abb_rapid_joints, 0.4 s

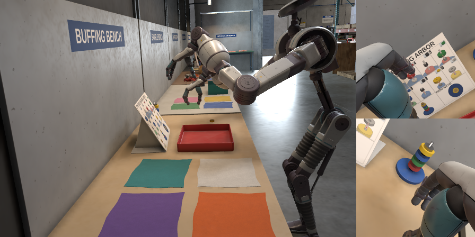R joints 57 35 -33 112 28 -89 39, 735 -186 150, 1 -1 -100, 100 1 1, 52, tips 21 22 153, 30 94 155, 6 94 154. L joints 85 32 -38 106 42 -104 42, 776 151 375, 0 0 -100, -100 0 0, 119, tips 22 14 152, 30 -130 154, 6 -130 154. Torso joints 488. Base. Camera 614 2005 586, 10 -96 -24, -99 -9 -5
T_ROB_R: MoveAbsJ [57.5,35.5,-33.2,112.3,27.6,-89.2,38.8], vmax, fine, tool0;
T_ROB_R: g_MoveTo 51.7;
T_ROB_R: Set_thumb [21.4,21.9,153.2];
T_ROB_R: Set_index [30.0,93.7,154.9];
T_ROB_R: Set_middle [5.6,94.4,154.3];
T_ROB_L: MoveAbsJ [84.6,32.0,-38.5,105.6,41.6,-104.3,42.2], vmax, fine, tool0;
T_ROB_L: g_MoveTo 119.0;
T_ROB_L: Set_thumb [21.6,13.6,151.9];
T_ROB_L: Set_index [29.9,-129.6,153.6];
T_ROB_L: Set_middle [5.8,-130.1,154.5];
Set_torso [488.3];
Set_base [0.0,0.0,0.0];

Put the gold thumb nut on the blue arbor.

T_ROB_R: MoveAbsJ [46.5,40.6,-32.0,122.4,25.1,-87.7,43.1], vmax, fine, tool0;
T_ROB_R: g_MoveTo 51.3;
T_ROB_R: Set_thumb [21.5,21.8,153.2];
T_ROB_R: Set_index [30.0,93.8,154.9];
T_ROB_R: Set_middle [5.6,94.5,154.2];
T_ROB_L: MoveAbsJ [84.6,32.0,-38.6,105.6,41.5,-104.3,42.2], vmax, fine, tool0;
Set_base [-0.1,-0.1,0.0];
